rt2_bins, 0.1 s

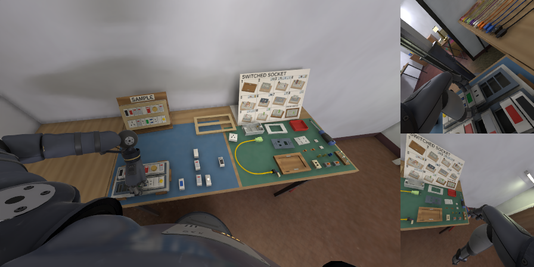R 360 -470 351, 0 0 -100, 97 -25 0, 96, tips 15 -12 123, 21 106 124, 4 106 125, -13 107 122, -28 104 102. L 235 320 43, -2 -4 -100, 93 37 -3, 42, tips 15 -18 125, 24 -75 126, 7 -75 126, -10 -43 57, -22 -41 52. Base. Camera 122 17 656, 59 14 -80, 23 -97 0

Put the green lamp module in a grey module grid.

0 128 128 128 128 128 128 0 128 128 128 128 128 128 128 128 128 128 128 128 128 128 128 128 127 133 128 127 128 127 128 129 128 128 127 128 128 127 128 128 128 128 128 128 128 128 128 128
